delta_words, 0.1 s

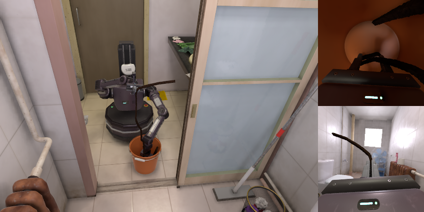R -113 643 1107, 23 -32 -92, -97 -16 -18, 4. L -61 1501 1275, -8 100 5, 87 9 -49, 52. Camera 1556, 2 56 83, 100 -4 0

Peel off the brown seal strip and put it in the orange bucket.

R right 0 tipaway 0 close 3 L down 5 tipaway 0
